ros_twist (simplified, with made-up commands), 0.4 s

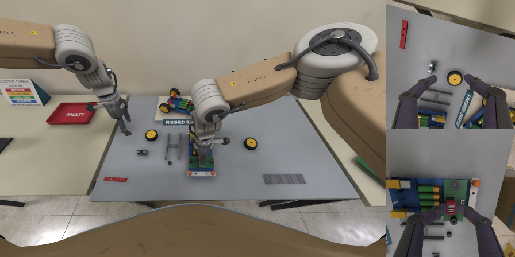R 309 -33 871, -1 0 -100, -100 1 1, 12, tips 0 -14 145, 0 15 146. L 420 269 935, 0 1 -100, 96 28 0, 53, tips 0 35 146, 0 -35 147. Base. Head 0 54. Camera 94 1 1374, 58 0 -81, 0 -100 0

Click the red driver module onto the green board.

right_twist: {linear: {x: 0.007, y: -0.002, z: -0.008}, angular: {x: 0.00, y: 0.06, z: -0.02}}
right_gripper: {position: 0.000}
right_thumb: {thumb_x: 0.000, thumb_y: 0.000, thumb_z: 0.000}
right_index: {index_x: 0.000, index_y: 0.000, index_z: 0.000}
left_twist: {linear: {x: 0.000, y: 0.000, z: 0.000}, angular: {x: 0.00, y: 0.00, z: 0.00}}
left_gripper: {position: 0.053}
left_thumb: {thumb_x: 0.000, thumb_y: 0.000, thumb_z: 0.000}
left_index: {index_x: 0.000, index_y: 0.000, index_z: 0.000}
cmd_vel: {linear: {x: 0.000, y: 0.000}, angular: {z: 0.000}}
head: {pan: 0.00, tilt: 0.00}
